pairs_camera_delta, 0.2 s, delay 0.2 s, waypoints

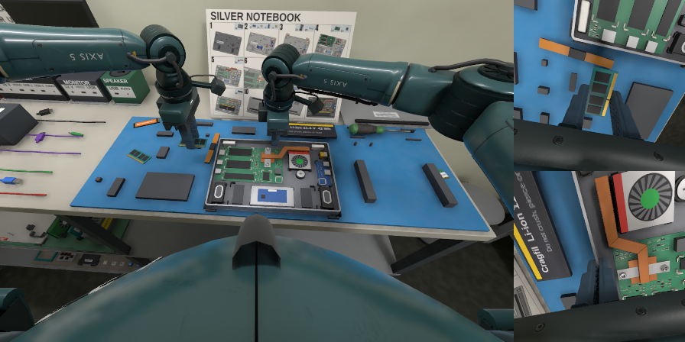R 51 -85 572, 2 56 83, -5 83 -56, 3. L -162 -80 521, 0 62 78, -7 78 -62, 29. Base. Head 0 52. Camera 441, 0 -62 -78

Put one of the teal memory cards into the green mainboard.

R: position x=+0 y=+5 z=+6 rotation rx=-2.1 ry=-0.4 rz=-0.4 grip=-3 | L: position x=+0 y=+0 z=-1 rotation rx=+0.0 ry=-0.1 rz=+0.2 grip=-12 | base forward=+0 left=+0 turn_left=+0.0 | head pan=-0.6 tilt=-0.5
